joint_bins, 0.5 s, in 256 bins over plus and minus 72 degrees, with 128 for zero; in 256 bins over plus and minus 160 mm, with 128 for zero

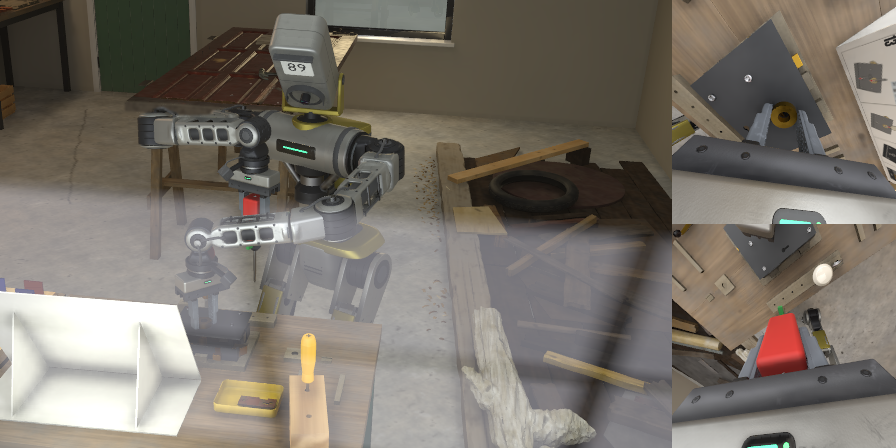R joints 100 8 -80 103 -77 99 93, 328 40 271, 0 0 -100, 6 -100 0, 42. L joints 83 13 -94 70 86 -82 -52, 510 38 85, 0 0 -100, 94 -34 0, 34. Torso joints 402. Base. Camera 1733 1149 1027, -78 -49 -39, -55 84 3

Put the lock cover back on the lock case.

128 128 128 128 128 128 128 73 126 126 128 125 127 130 127 0 128 128 128 128
